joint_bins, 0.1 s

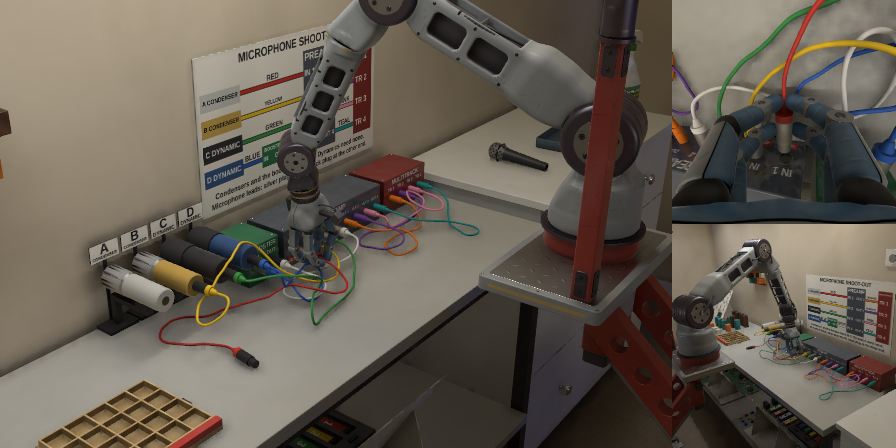R joints -13 56 99 -25 31 -54, 746 76 47, 0 -22 -97, 1 97 -22, 1, tips 19 -8 146, 18 9 146, -18 15 146, -18 -15 146. Torso joints 549. Base. Camera -308 1359 866, 56 -72 -41, -79 -62 0

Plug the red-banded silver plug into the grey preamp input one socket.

128 128 127 130 129 125 0 128 128 128 128 128 128 128 128 128 128 128 128 128 128 128 128
